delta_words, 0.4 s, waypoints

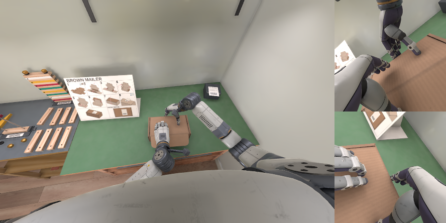R 32 619 384, -2 98 -21, -71 14 70, 96, tips 16 -8 123, 21 102 125, 4 106 125, -12 107 121, -28 104 102. L -13 616 281, -3 91 42, 7 42 -90, 96, tips 14 12 123, 21 -106 124, 4 -107 125, -12 -107 122, -28 -104 102. Base. Head -9 54. Camera 705, 0 81 58, 100 0 0

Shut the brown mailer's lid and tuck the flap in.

R left 1 away 1 tipnear 2 tipright 2t499500500i500504499m500500500r500500500l500500499 L right 2 up 1 near 26 tipnear 4t502500501i500500500m500500500r500500500l500500500 B500500500 E500500
